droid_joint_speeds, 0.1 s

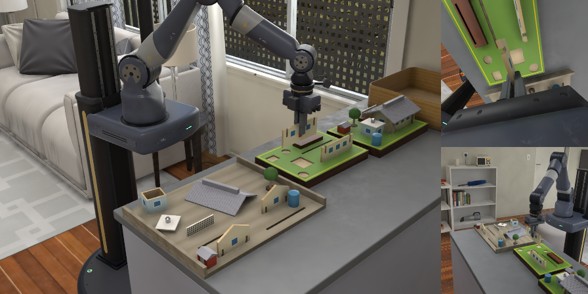R joints -21 49 72 -1 60 -59, 553 187 144, 0 -1 -100, 98 -17 0, 5. Torso joints 544. Base. Camera 1328 -1075 822, -59 68 -44, 76 64 -3

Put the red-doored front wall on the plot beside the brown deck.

[-0.41, 0.19, -0.32, -0.01, 0.09, 0.51, 1.00, 0.000, 0.000, 0.000, 0.00]
